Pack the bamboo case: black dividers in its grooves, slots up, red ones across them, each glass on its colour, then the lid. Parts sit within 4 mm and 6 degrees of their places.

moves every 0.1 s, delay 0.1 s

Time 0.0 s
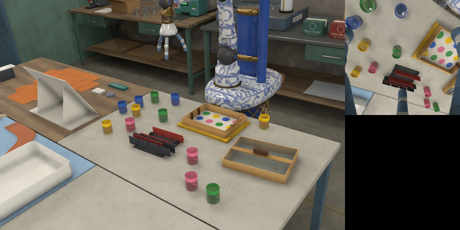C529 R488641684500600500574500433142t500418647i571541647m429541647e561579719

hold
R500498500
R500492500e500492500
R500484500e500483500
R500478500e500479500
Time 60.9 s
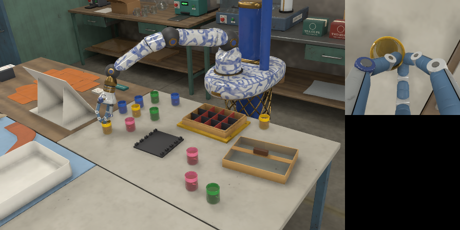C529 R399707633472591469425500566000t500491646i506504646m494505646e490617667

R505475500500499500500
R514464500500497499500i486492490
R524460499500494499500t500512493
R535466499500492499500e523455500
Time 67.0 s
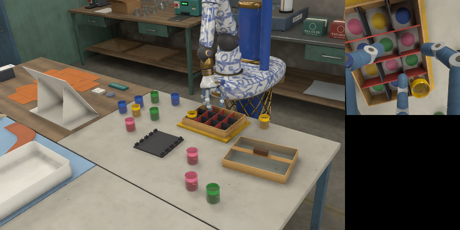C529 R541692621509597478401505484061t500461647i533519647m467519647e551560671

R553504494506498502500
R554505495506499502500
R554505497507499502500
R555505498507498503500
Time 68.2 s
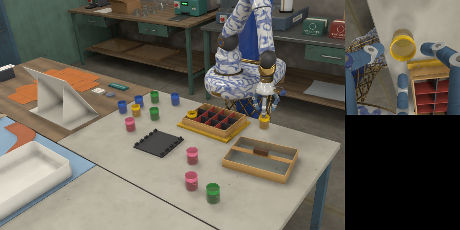C529 R595698616500600501402500480061t500461647i533519647m467519647e590568660

hold
R499505499
R498512499500499499500t500503500i498499500m502498500
R499516499t500504499i495497499m505497499
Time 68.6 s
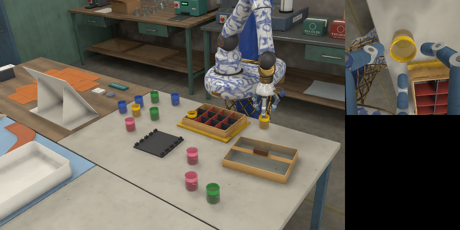C529 R595701616501600501402501479061t500462647i533519647m467519647e590569658

R499516500t500502500i498499500m502499500
R500512500t500505500i496498500m504497500
R500507501i496498500m504498500
Rt500505500
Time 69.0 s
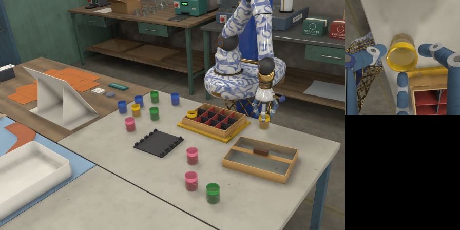C529 R595706616501600501402501479050t500467647i529517647m472516647e590572654

Rt500505500i496498500m504498500
R500500500t500504499i495497499m505497499
Rt500512496i485491494m515491494
R499497500t500518493i477486489m522487489
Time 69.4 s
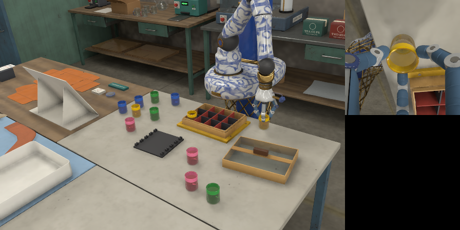C529 R595707616501600501402501479043t500470646i526515646m475515646e590572654

R495485500t500516494i480488491m519489491
R489472500500499500500t500514495i482489492m517491493
R476466500500497500500t500513495i484490493m515492494
R464468499500495500500t500512495i485490493m514492494
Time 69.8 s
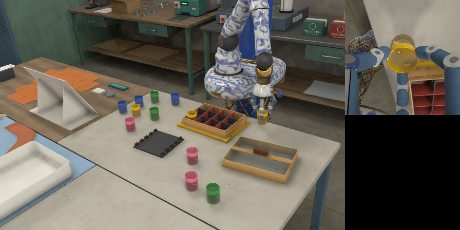C529 R589696616501600500403501477041t500471646i525515646m476514646e585566661

R455479498500494500500t500511496i486491494m513493495
R449491499501494501500t500514495i483489492m516491493
R447500499501494501500t500519492i476485487m523487488
R449503499500494501500t500520492m524487488
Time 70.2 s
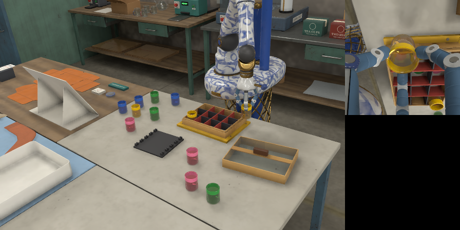C529 R571691616501600501405502469041t500471646i525515646m476514646e576562664

R459504500500495501500
R471504501500496501500
R484503500
hold
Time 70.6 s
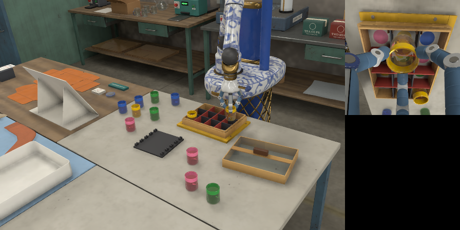C529 R555693617501600501407501462040t500472646i525515646m477514646e568563661

hold
hold
R501507501
R501515501
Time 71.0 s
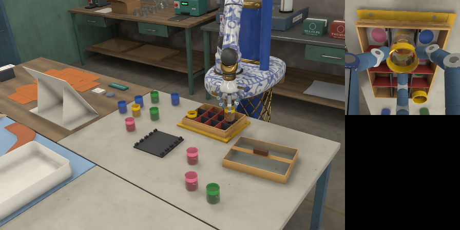C529 R554694617500600501407501462040t500472646i525515646m477514646e568564660

R501519500
R500520500499501500500
R500517501i476484487
R500512501
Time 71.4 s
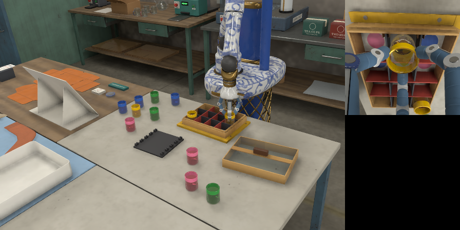C529 R555703617500600500407500463040t500472646i525514646m477514646e567568653

R500507500
R500504500t500515494i481488491m517490492
R500502500t500505498i493496498m506496498
Rt500499500i501500500m499500500
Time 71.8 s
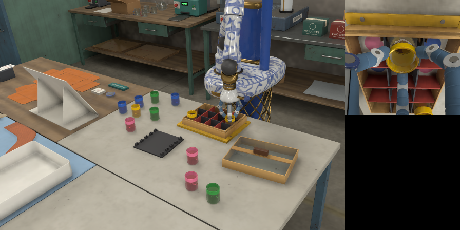C529 R555705617500600500407500463041t500471646i525514646m477514646e566569651

Rt500499500i501501500m499501500
Rt500498500i501501500m499501500
Rt500498500i501501500m499501500
Rt500495500i504502500m495502500
Ri504502500m495503500
R500500500
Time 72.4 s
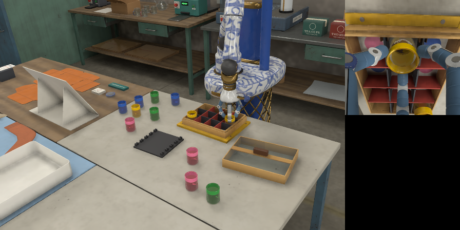C529 R555705617500600500407500463048t500467646i528517646m474516646e566569651

R500494500
R499480500
R488473501t500497500i502501500m497501500
R468479503
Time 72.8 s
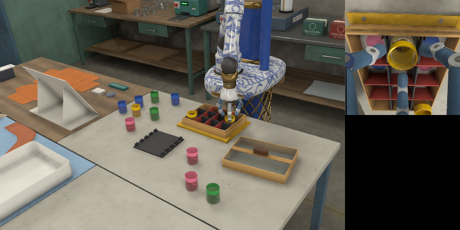C529 R554699617500600500407500463056t500464646i531518646m470518646e566565657

R453489504501499500500
R448496504
R447500504
R447501504
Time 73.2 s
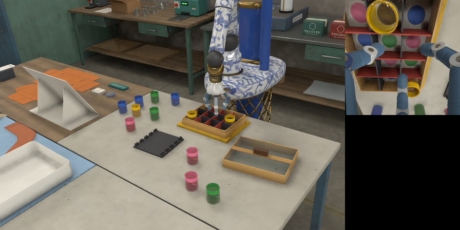C529 R534695619501600501407501462060t500462646i533519646m467519646e556565658

R447501504
R447501504500499500500
R448500504
R448500504
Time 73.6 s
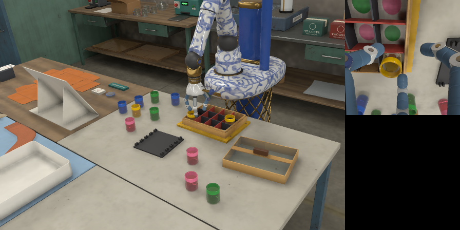C529 R513695621501600501408502462060t500462646i533519646m467519646e546568657

R447500504
R447501504500499501500
R448501504
R448500504
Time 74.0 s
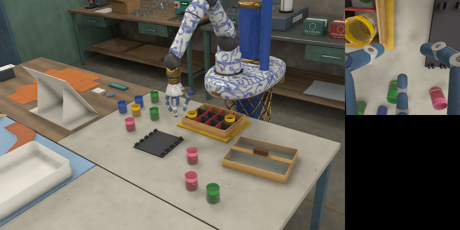C529 R487696624502600501408502460060t500462646i533519646m467519646e531575656

R448500505
R448501505e474520497
R448501504
R448501503499499501500
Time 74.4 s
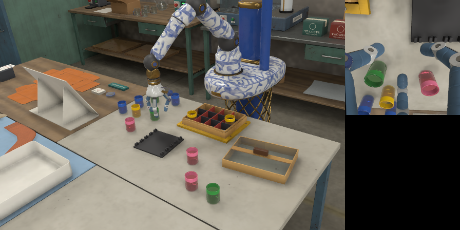C529 R467696627502600501408502460060t500462646i533519646m467519646e521581655

R448501504
R449503505
R454504504
R464505503500499501500
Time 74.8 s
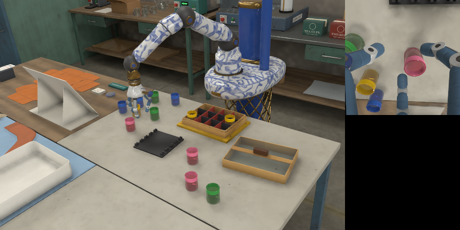C529 R441697630502600500409502460060t500462646i533519646m467519646e505597657

R477504502
R490501500
hold
R500500500
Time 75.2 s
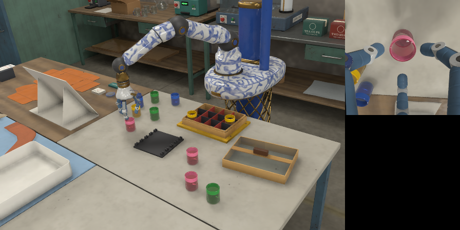C529 R432699630501600501409501459060t500462646i533519646m467519646e501603658

hold
R500503500
R500509500500501500500
R500514500
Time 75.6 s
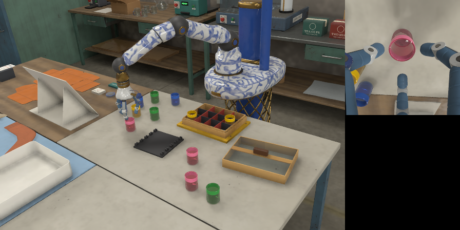C529 R432699630501600500409501459060t500462646i533519646m467519646e501603658

R500517500t500505500i494496499m506497499
R500515500t500501500i499499500m501500500
R500510501t500505501i496498501m505497501
R500504500t500504501i497498501
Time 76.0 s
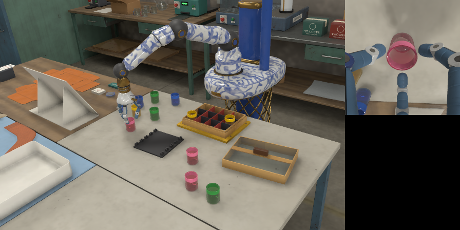C529 R432706630501600501409501460055t500464646i530517646m470518646e499607657

R500501500i496498500
Rt500506500i495497500m505497500
Rt500508498i491495497m509495497
Rt500502500i499499500m502499500
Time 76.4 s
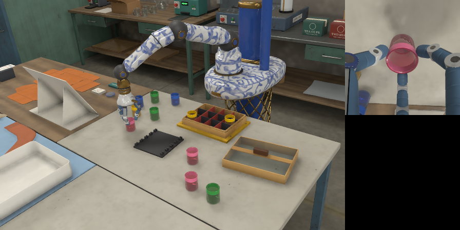C529 R432707630501600500409501460045t500470647i526515647m474515647e499607657

R502493500t500505498i495497498m506497498
R504479500t500510497i489494496m511493496
R510466501t500512496i486492494m514491494
R520460502t500510497i487493495m513492495
